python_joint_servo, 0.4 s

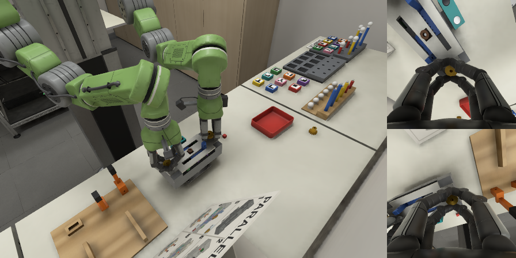R joints -21 7 38 66 124 143 -105, 517 -33 102, 0 0 -100, -36 -93 0, 0, tips 19 -3 145, 18 4 146, -18 6 147, -18 -2 144. L joints -9 -1 47 65 123 144 95, 517 128 102, 0 0 -100, -80 60 0, 0, tips 20 0 144, 18 -7 148, -18 -5 146, -18 3 144. Torso joints 753. Base. Camera 857 -203 582, -56 45 -69, 66 75 -6
right.servo_j([-0.360, 0.122, 0.664, 1.151, 2.156, 2.502, -1.829])
right.gripper.move(0.000)
right.move_thumb(0.019, -0.003, 0.145)
right.move_index(0.018, 0.004, 0.146)
right.move_middle(-0.018, 0.006, 0.147)
right.move_ring(-0.018, -0.002, 0.144)
left.servo_j([-0.158, -0.020, 0.816, 1.140, 2.149, 2.513, 1.663])
left.gripper.move(0.000)
left.move_thumb(0.020, 0.000, 0.144)
left.move_index(0.018, -0.007, 0.148)
left.move_middle(-0.018, -0.005, 0.146)
left.move_ring(-0.018, 0.003, 0.144)
torso.move(0.753)
base.move(0.000, 0.000, 0.000)

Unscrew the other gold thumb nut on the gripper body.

right.servo_j([-0.360, 0.077, 0.781, 1.053, 2.190, 2.459, -2.524])
right.move_thumb(0.019, 0.026, 0.125)
right.move_index(0.018, -0.037, 0.113)
right.move_middle(-0.018, -0.038, 0.111)
right.move_ring(-0.018, 0.036, 0.114)
left.servo_j([-0.158, 0.042, 0.682, 1.254, 2.076, 2.605, 2.430])
left.move_thumb(0.018, -0.026, 0.125)
left.move_index(0.018, 0.037, 0.111)
left.move_middle(-0.018, 0.036, 0.113)
left.move_ring(-0.018, -0.036, 0.113)
torso.move(0.751)
